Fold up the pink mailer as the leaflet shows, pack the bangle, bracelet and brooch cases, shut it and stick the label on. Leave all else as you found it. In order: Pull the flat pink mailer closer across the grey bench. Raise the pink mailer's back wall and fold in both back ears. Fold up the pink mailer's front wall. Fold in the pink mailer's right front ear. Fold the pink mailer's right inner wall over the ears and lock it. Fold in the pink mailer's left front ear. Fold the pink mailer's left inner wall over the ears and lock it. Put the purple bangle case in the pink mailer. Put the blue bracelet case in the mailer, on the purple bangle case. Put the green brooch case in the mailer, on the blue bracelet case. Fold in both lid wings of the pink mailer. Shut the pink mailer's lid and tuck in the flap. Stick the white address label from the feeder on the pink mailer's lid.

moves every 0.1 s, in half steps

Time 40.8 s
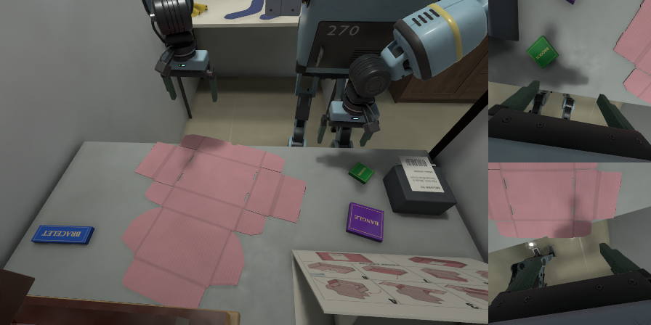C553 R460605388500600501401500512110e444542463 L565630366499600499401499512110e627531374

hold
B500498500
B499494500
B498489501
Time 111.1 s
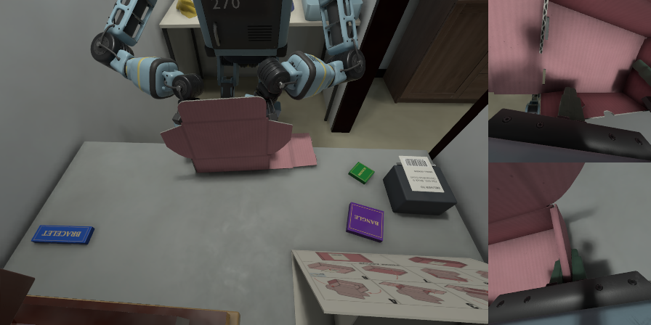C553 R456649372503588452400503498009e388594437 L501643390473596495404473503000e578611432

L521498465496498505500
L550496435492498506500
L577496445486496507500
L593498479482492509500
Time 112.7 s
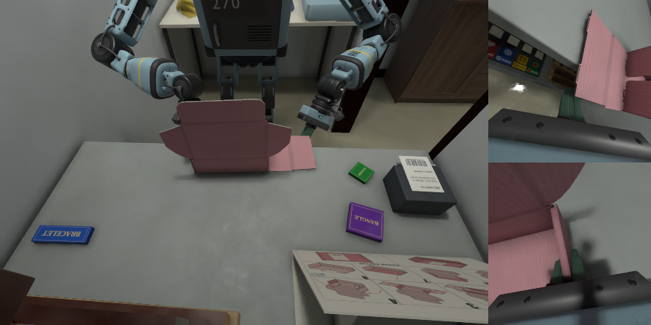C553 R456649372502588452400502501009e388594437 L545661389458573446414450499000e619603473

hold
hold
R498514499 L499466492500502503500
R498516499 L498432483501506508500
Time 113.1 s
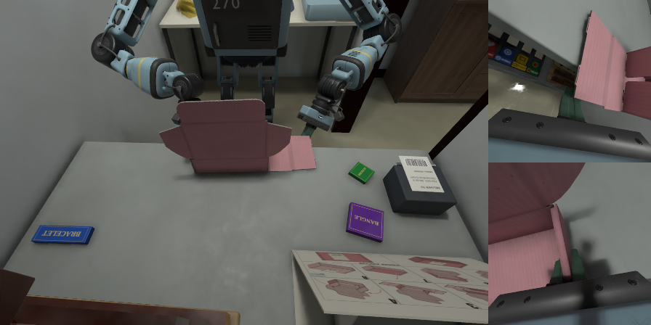C553 R456649372501588452400502501009e389594436 L545658388457573447414449499000e620602472

L493418481504506508500
L483420483505506507500
L470422486508506509500
L460426485509506511500
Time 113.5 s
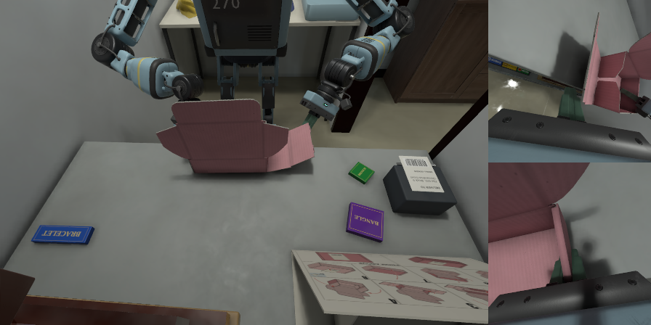C553 R455649372502588452400503502009e388594437 L541640385450572451417444501000e623595465

L450432485512508510500
L442438482514510509500
L437450479515512504500
R500516500 L435464475514512496510
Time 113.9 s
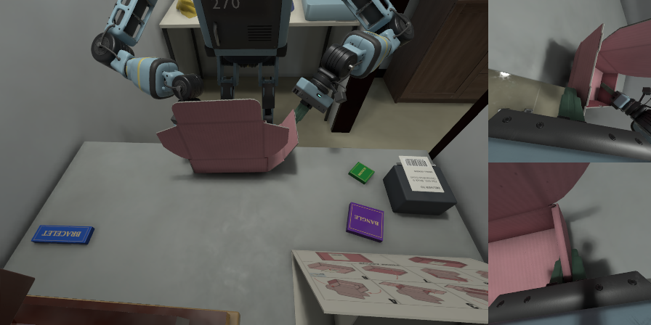C553 R455649372502588452400503502009e388594437 L529627382443573462421439501000e617597452

L443484471508508484508
L455502470505504473531
L465512473500500466500
L471512478497498463540
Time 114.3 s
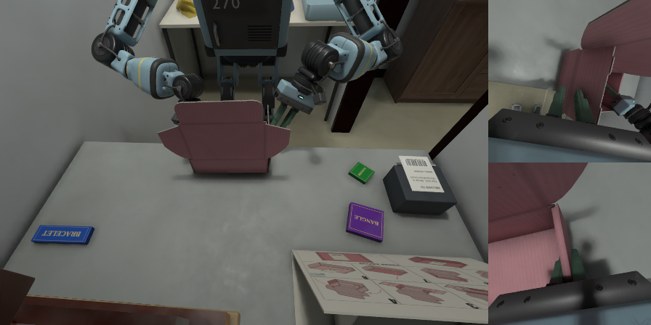C553 R455649372501588452400502502009e389594437 L519626376457584467411454501027e603600436

L476514482495498465528
L476516482491498467526
L471528481487496468500
L470542480484496469506
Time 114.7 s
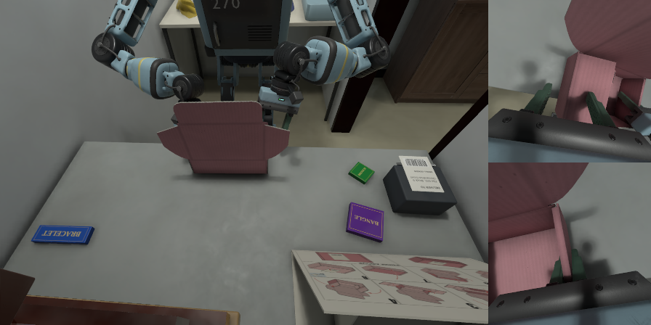C553 R455649372500588452400502503009e389594437 L513630372480590461402479501066e590601426

L482552477482496469500
L496554476479498472483e470508493
L508554475479498482500e492508504
L512548476479498490500
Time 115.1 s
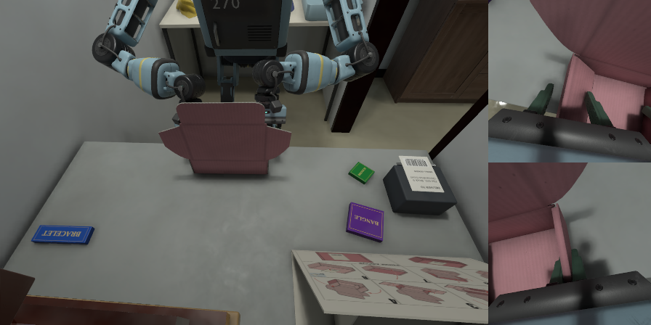C553 R455649372500588452400501502009e389594436 L511640368498585448400498501055e583603425

L510532485487500497500
L505514494496500499500
hold
L501502498500500500460
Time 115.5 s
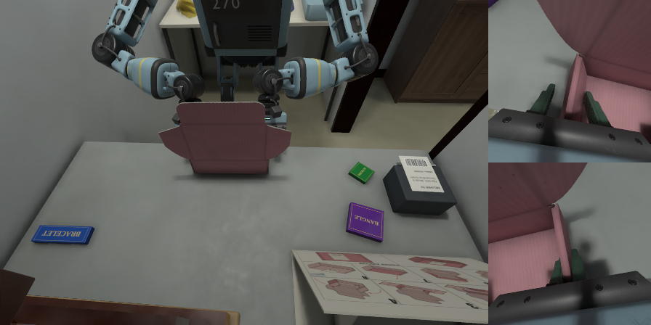C553 R456649372500588452400501502009e389594436 L512644366499582443400500501055e584604426

L501502498500500500460
L503502497501500498460
L505502497500498497467
hold
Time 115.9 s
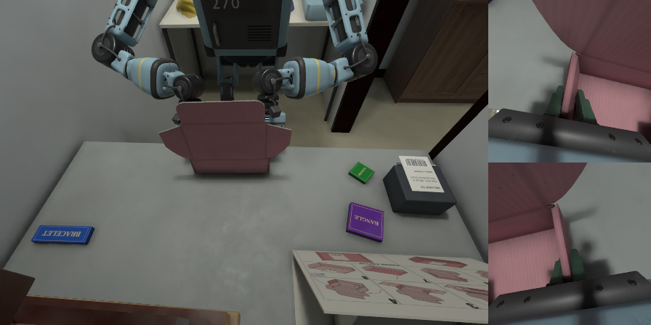C553 R456649372501588452400502501009e389594436 L511644366498582443400499502024e583604426

hold
hold
L512506495
L517508496
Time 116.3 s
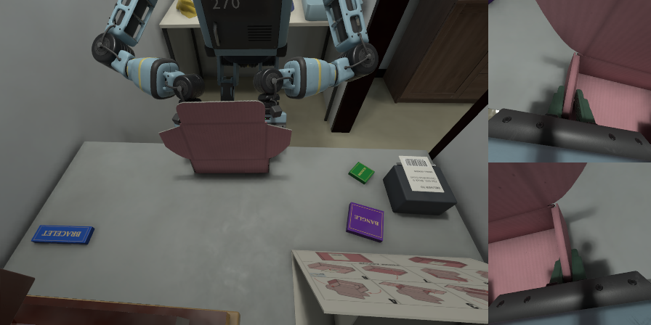C553 R456649372501588452400502501009e389594436 L512644366498582442400498501020e584604427

L519510495
L519510495
L507510495
L497510495
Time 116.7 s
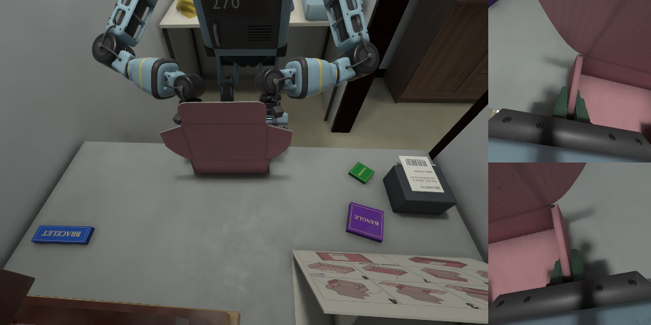C553 R456649372500588452400501502009e389594436 L513644366499582442400499501010e585604427

L495510496
hold
hold
L498520499500502500506
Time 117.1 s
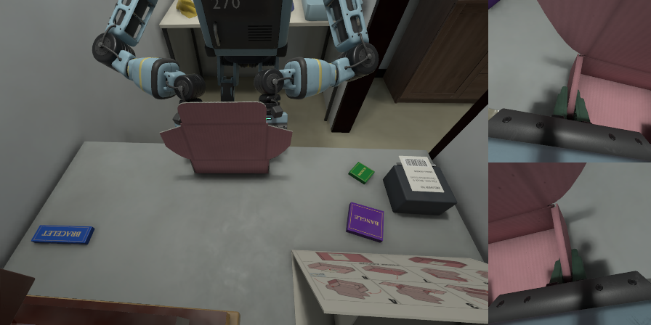C553 R456649372500588452400501502009e389594436 L513644366499582442400500501009e584604427

L502528501
L500534503503502500500
L500534503
L500534503
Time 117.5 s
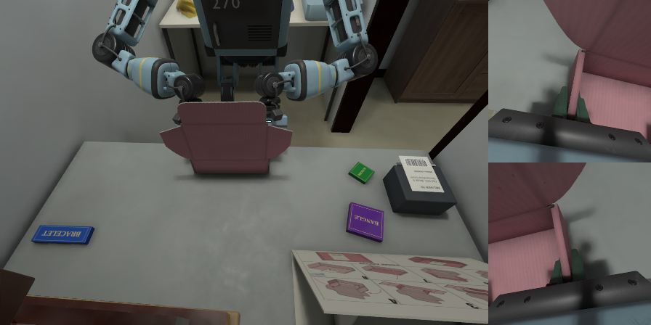C553 R456649372500588452400501502009e389594436 L513647366499582443400500502010e584605427

L500540503500502500500
L500546503
L502550504
L502550501
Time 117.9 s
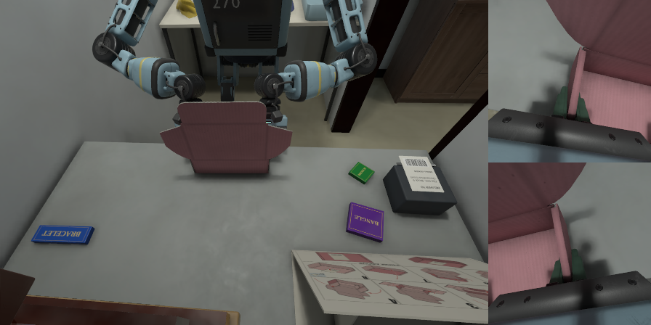C553 R456649372500588452400501502009e389594436 L513648367499584445400500502010e584605428

L502548501
hold
hold
R501498490498500499500 L501524498494502501490e508504506
R505484475498502499500 L504504493497500500500e508494496
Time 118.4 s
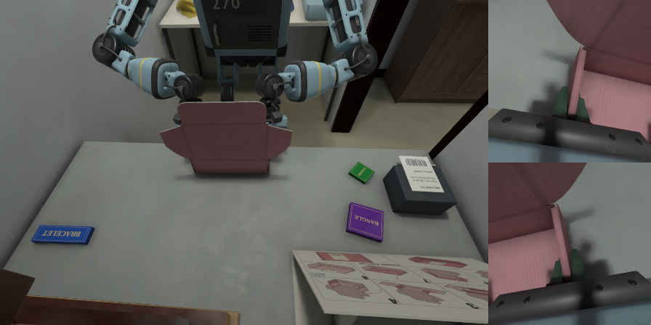C553 R456649371500588452400501502009e389594436 L513648367500584446400500501009e584605427

R508478447498504499500 L504490467497502500500
R509480424498506499500 L506480440
R509490421 L503484427500506500500
R507496420501508498500e545482462 L501494420
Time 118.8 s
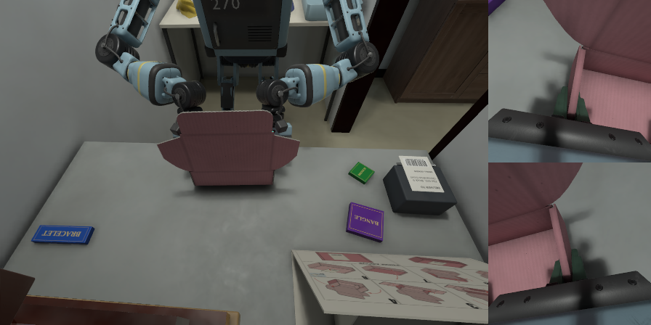C553 R458646356500587451400501502010e395592430 L515645353500584446400501501009e582601422

R507500420e551482461 L504498417499508502500
R507502423e554486467 L504500417
R507506430500506500500e553488471 L503502422
R506510440 L504508430499506502500
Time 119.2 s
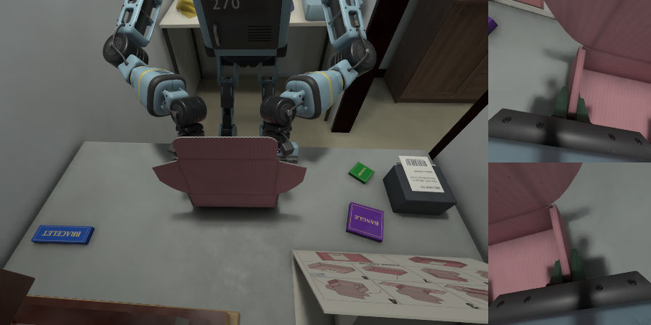C553 R459646339499587451400501505009e406589422 L517645335498584446400501504009e576596416

R505512450 L504510436
R505512457501504498500 L505510441
R505516473 L504514461
R502518488501500498525 L503518481497498500525
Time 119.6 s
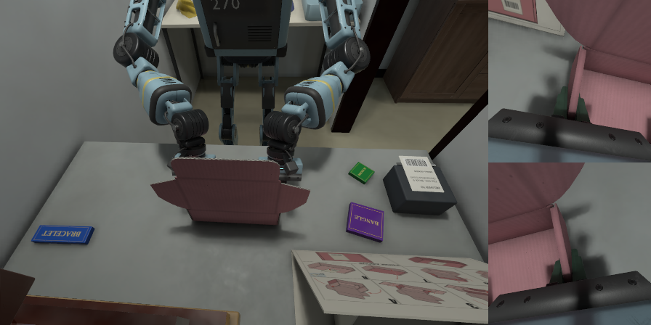C553 R460649331497587451400501507009e416587419 L518647325497584446400500506009e569593413

L499512494497498500500
hold
L500512500
hold
R499508502
hold
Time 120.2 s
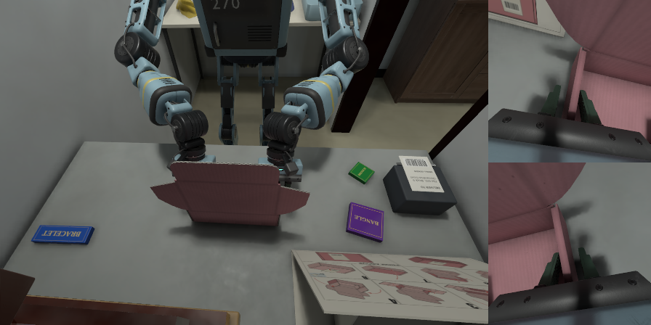C553 R460649331498588452400502507034e417587418 L518647324497584446400500506034e568593412

hold
R499462502496502502500 L502466507503500500500e516484493
R499418504497502503500 L506420515511502499500
R499396517507500501500 L507394526517502498500
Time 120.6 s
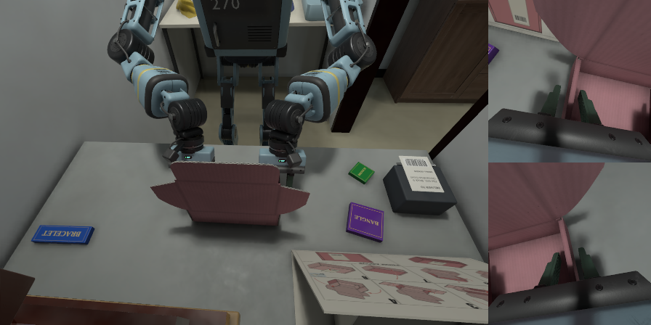C553 R460637332497587451400500508034e414584418 L519636326497587451400500506034e571589411

R495408540518500500500 L515406541525502498540
R485422558521500500500e459464497 L541426545523506498540
R475440573521500500500e444474508 L572448545518512497540
R466454584517500498500e435488519 L591466544515514497540
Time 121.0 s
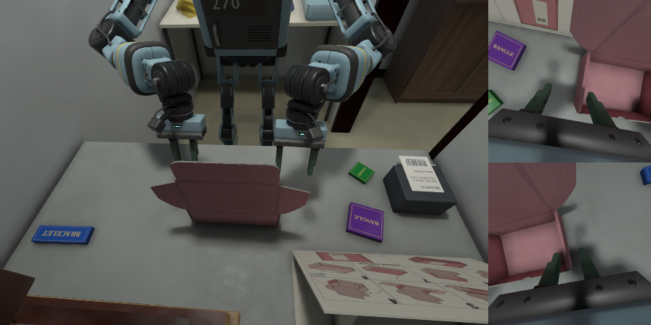C553 R456621345497593464400500508034e404577417 L530621336497594465401501512074e582583410

R462460589514500499500 L597472542511516499540
R458464590514502499500 L599476541511516499529
R458464590514502499500 L600478539510516498500e581478537
R458464590513500500500 L601478538510516498500e579474540
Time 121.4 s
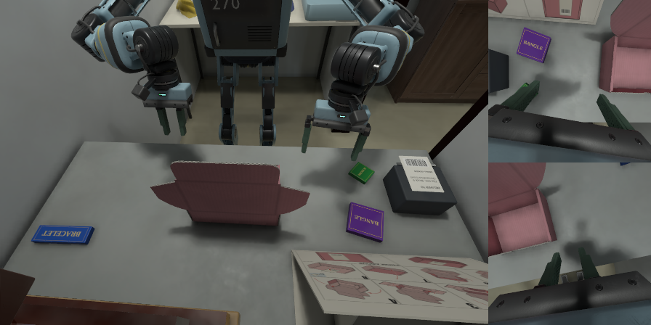C553 R447612365498596473400500508034e390576424 L552616345494596472403501524110e600579417

R460466592513500500500 L600480539510516498500e571474543
R460464592514500499500e444480536 L597480540510516498500
R462466586513500497500e443464533 L591480537510516498500
R476482553508500499500e462470520 L557488522
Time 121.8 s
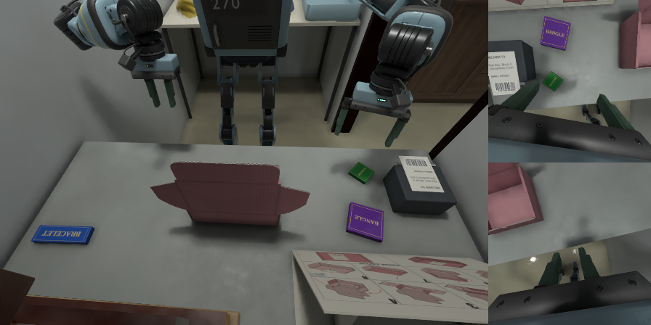C553 R439604383499598480400500509034e377571432 L573611353493598480407500536110e615574427

R492496519 L519496505503502500500
hold
hold
hold
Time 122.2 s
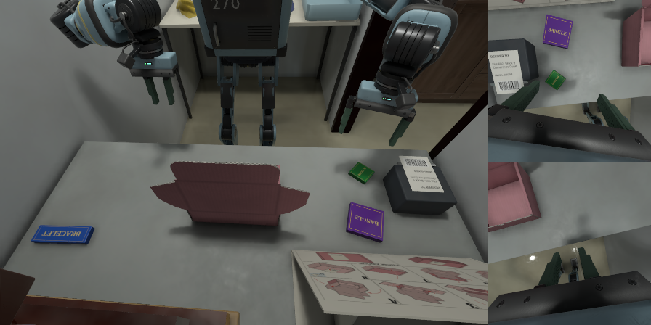C553 R439604384499598482400500508034e376569432 L573611353493598480407500536110e616573428

hold
R499500502
R500500503
hold
hold
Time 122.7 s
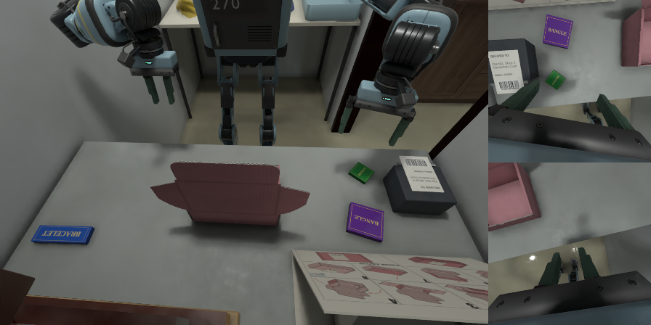C553 R439604385499598482400500508034e376569432 L573611353493598480407500536110e616573428

R500502500
hold
R500508500e503514500 L499508502e498512499
R500524500503500500500e507544498 L500526503503500500500e494538498
R500544503e509574495 L500546503e494562495
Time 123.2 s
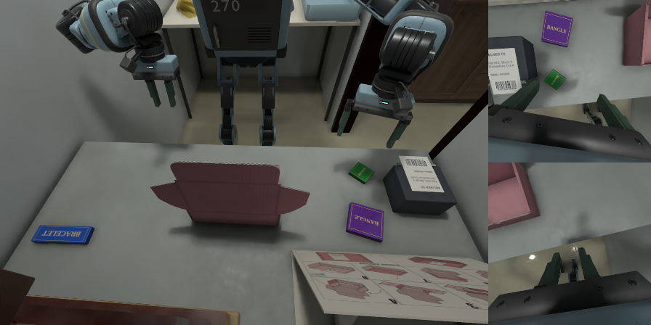C553 R439608385499599483400500508034e376574432 L573615353493598482407500536110e616577428

R499552502e509586492 L500554500e495572496
R500552500e511586493 L500552500500500500500e495574496
R501542498e511574493 L500540500e495564496
R500536500e509562492 L501534498e497554495
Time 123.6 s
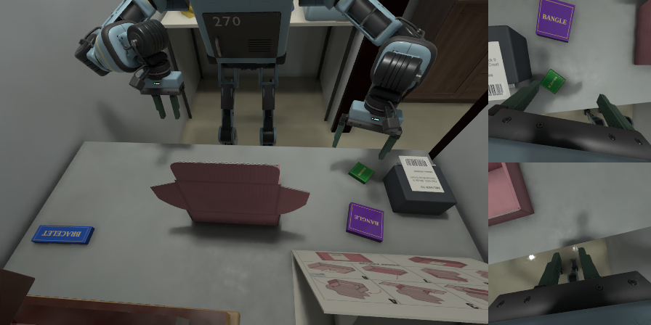C553 R439619385499599483400500508034e379592431 L573626353493598482407500536110e615593427

R498532499e509560492 L500530497e498552496
R498530499e512560492 L498530499497500500500e497554495
R500520500e512552489 L501518498e495550493
R500504500497500500500e506526492 L501504498e494530495
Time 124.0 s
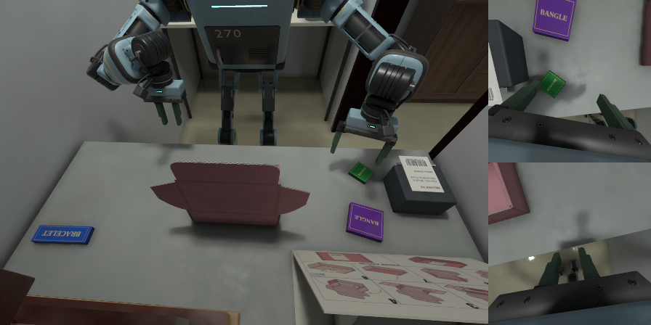C553 R439625385499598483400500508034e381605429 L573632353493598481407500536110e614604426

hold
hold
R500506500
hold
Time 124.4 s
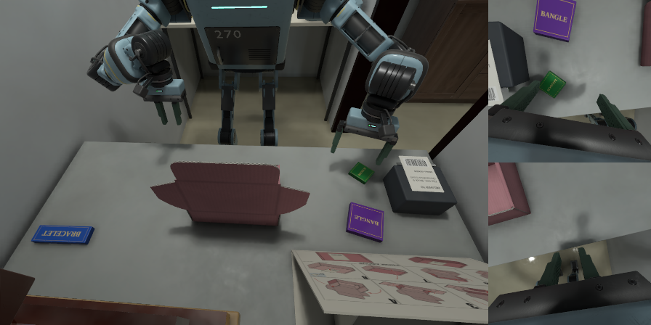C553 R439624385499598482400500508034e381606429 L573631353493598481407500536110e613605425

B501500500
B509501500
B523503501
B538505501
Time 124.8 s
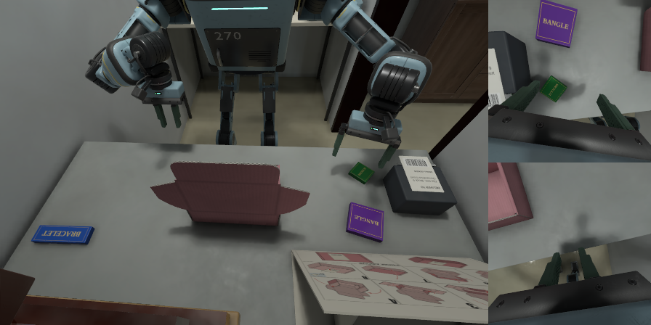C553 R439624379499598481400500508034e381606424 L574630347493598480407500536110e614605421

B549506502
B555507502
B556507502
B551507501
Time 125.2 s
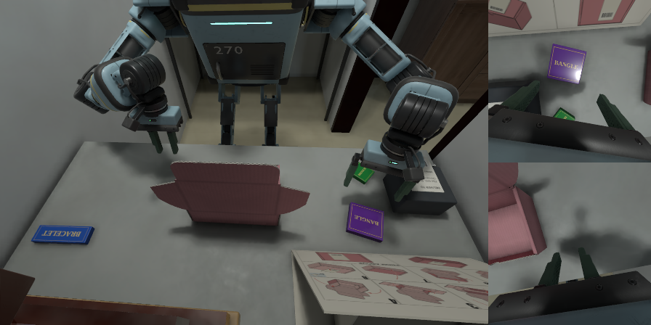C553 R442624353499598482400500507034e383606400 L576631323493598481406500535110e615605398

B542505501
R500498503 B530504501
B515502501
hold
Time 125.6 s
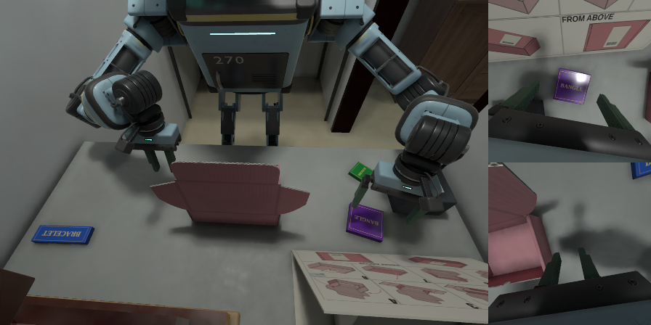C553 R443625341499598482400500507034e384606386 L577632311493598481406500535110e616605384

hold
hold
hold
hold
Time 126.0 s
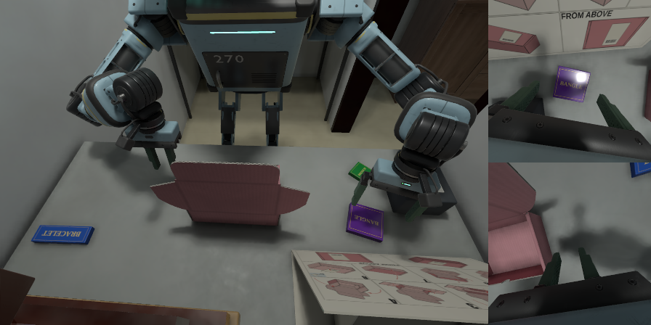C553 R443624342499598482400500507034e384606386 L577631312493598481406500535110e616605385

L500500500
hold
hold
L498506499
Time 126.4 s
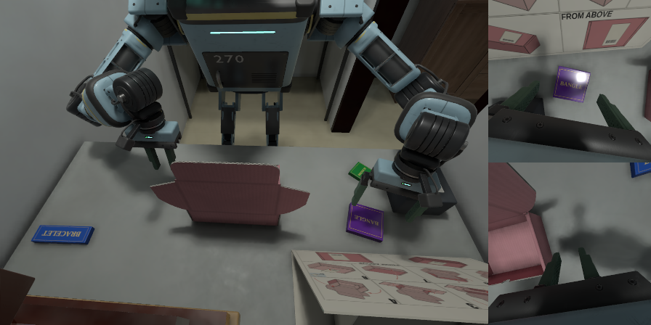C553 R443624342499598482400500507034e384606386 L577631312493598481406500535110e616605385

L495530496
L494552495500502500500
L497540495
hold
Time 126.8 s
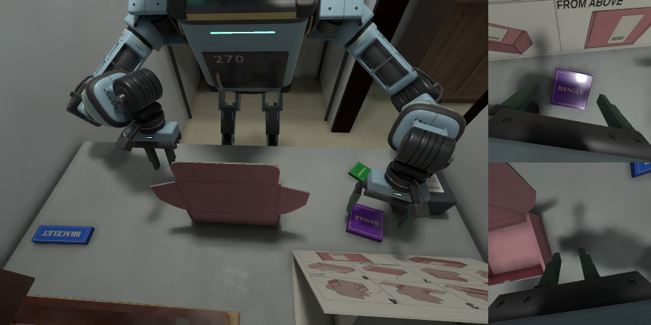C553 R443624342499598482400500507034e384606386 L576639311493598481407500536110e615608386

L500500500
hold
L500504500
L495526503
L491550505
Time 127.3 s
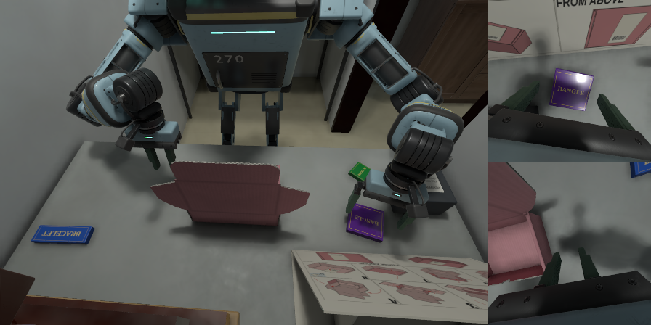C553 R443624342499598482400500507034e384606386 L576641311493598481407500536110e615609387

L492552504
L497540500
L500522500
hold
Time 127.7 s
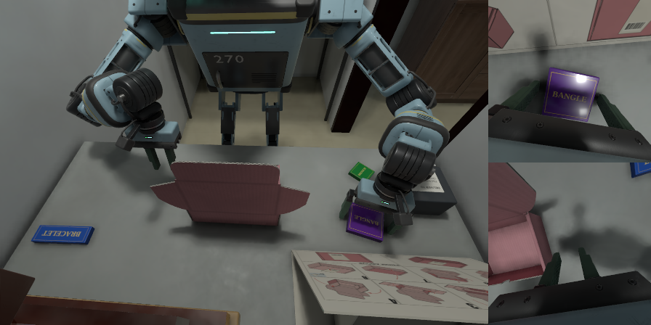C553 R443624342499598482400500507034e384606386 L575650312493598481407500536110e614612388

hold
L500498500500498500466
hold
L500500500
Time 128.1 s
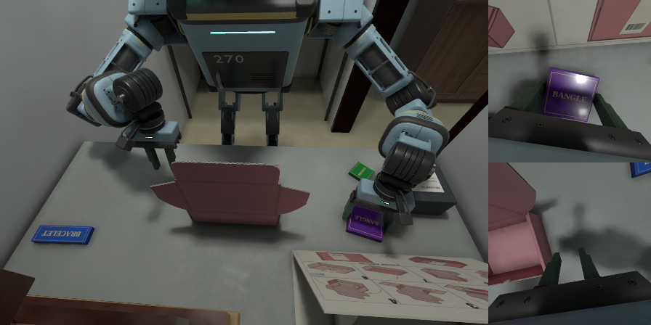C553 R443624342499598482400500507034e384606386 L575650312493598481406500535086e614612388

hold
L500494500
L502462501
L500432503500500500492
